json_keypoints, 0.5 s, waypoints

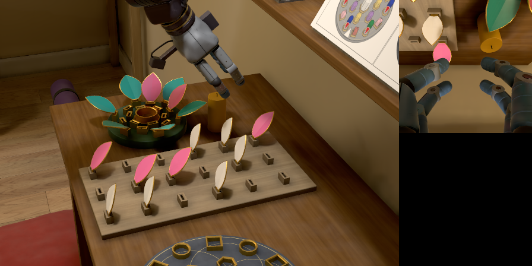R 580 -705 136, 2 -57 -82, 100 3 0, 42, tips 18 -29 146, 18 29 147, -18 29 147, -18 -29 146. Base. Camera -421 -296 678, 80 -29 -52, -34 -94 0
{"arm": {"points": [578.0, -637.3, 235.1, 549.2, -706.5, 136.4, 610.9, -704.4, 136.2], "thumb": [18.5, -29.1, 146.3], "index": [18.4, 28.7, 146.6], "middle": [-18.4, 28.7, 146.8], "ring": [-18.4, -28.5, 146.3]}, "base": [0.0, 0.0, 0.000]}

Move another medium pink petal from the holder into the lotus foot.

{"arm": {"points": [569.8, -644.1, 238.7, 540.3, -713.7, 140.6, 601.8, -712.0, 140.1], "thumb": [18.5, -29.2, 146.3], "index": [18.4, 28.8, 146.5], "middle": [-18.4, 28.8, 146.8], "ring": [-18.4, -28.8, 146.4]}}
